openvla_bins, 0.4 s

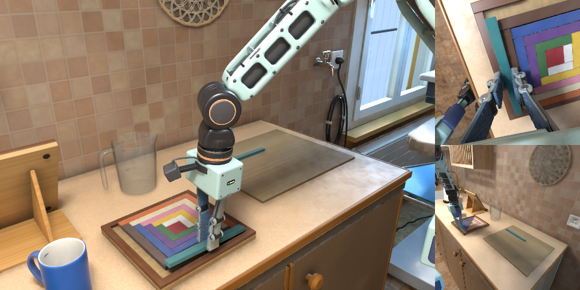R -19 183 747, -7 89 44, -65 -38 66, 17. Base. Camera 513, -1 -92 -39

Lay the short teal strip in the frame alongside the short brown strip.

127 131 131 128 128 128 23 128 128 128
